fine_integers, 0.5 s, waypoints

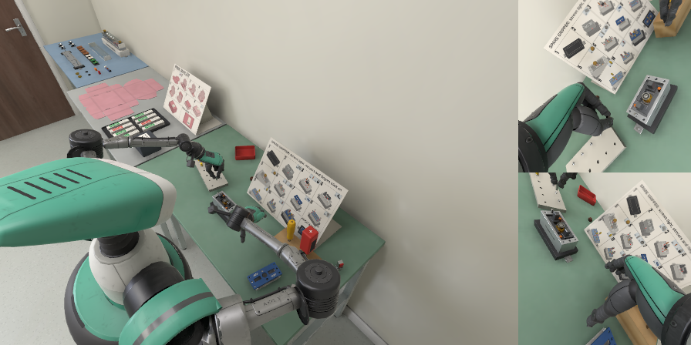R 395 71 134, 0 0 -100, 88 48 0, 96, tips 15 -12 123, 21 106 124, 4 106 125, -13 107 122, -28 104 102. L 450 368 145, 1 1 -100, -87 49 0, 0, tips 15 -35 125, 17 -51 125, 7 -44 67, -10 -41 59, -21 -40 54. Base. Camera 26 -442 1036, 45 55 -70, 77 -64 -1
39456,7150,13365,16034,27010,65,9600,1494,-1207,12305,2110,10567,12423,396,10634,12532,-1254,10671,12162,-2814,10437,10222,44981,36831,14523,-15773,27020,61,0,1492,-3503,12477,1658,-5148,12550,669,-4363,6687,-975,-4121,5925,-2123,-4037,5384,0,0,0

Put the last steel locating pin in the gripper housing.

39465,7153,13359,16033,27010,69,9600,1492,-1200,12307,2113,10562,12425,393,10631,12533,-1256,10666,12164,-2816,10434,10224,43129,25221,12957,-15828,27007,-119,0,1600,-4245,12283,1721,-4898,12347,667,-4363,6677,-987,-4139,5907,-2084,-4035,5375,-1,6,2
